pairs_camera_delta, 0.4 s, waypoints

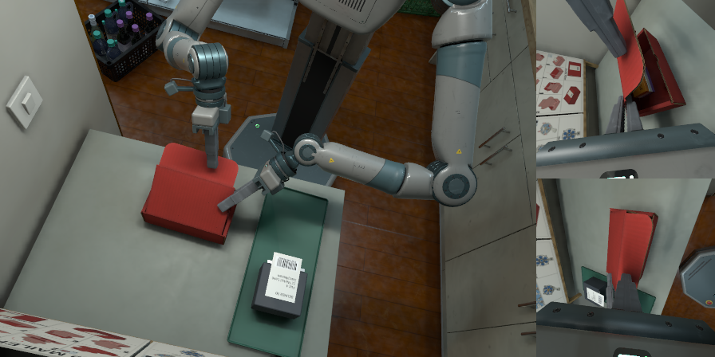R -139 -40 969, -5 80 60, 15 -59 79, 0. L -112 68 994, -81 53 25, 11 -28 95, 6. Base. Camera 1909, 15 -43 -89

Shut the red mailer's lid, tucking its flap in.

R: position x=-7 y=+18 z=+50 rotation rx=-2.7 ry=-1.2 rz=+0.2 | L: position x=+0 y=+1 z=-1 rotation rx=+0.9 ry=+0.5 rz=+0.0 grip=-6 | base forward=+0 left=+0 turn_left=+0.0
